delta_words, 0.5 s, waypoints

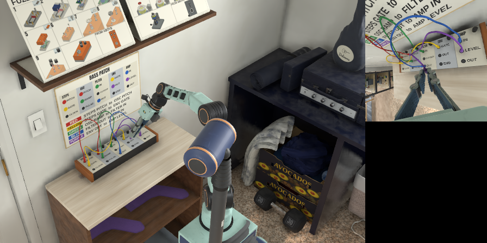R -217 1377 1642, -56 83 -10, 53 44 73, 9. Base. Camera 1532, 1 62 78, 100 -1 0

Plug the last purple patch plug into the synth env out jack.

R left 10 down 12 away 28 tipaway 21 cw 8 tipleft 1 close 9 B500500500
